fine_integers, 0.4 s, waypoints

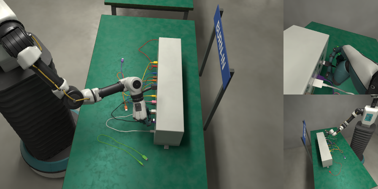R 375 -627 107, 29 -33 -90, -73 -68 1, 4, tips 18 32 107, 23 57 110, 6 45 62, -11 43 55, -23 42 50. Base. Camera -131 -1110 1344, 39 42 -82, 77 -64 3
37450,-62655,10730,26480,-11487,6058,387,1797,3223,10714,2272,5741,10978,649,4480,6248,-1051,4326,5519,-2267,4165,5036,0,0,0

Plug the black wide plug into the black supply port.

37560,-62879,10739,26469,-11476,6089,0,1965,4028,10205,2095,4377,10116,650,4525,6204,-978,4227,5610,-2186,4225,5023,-4,-6,0
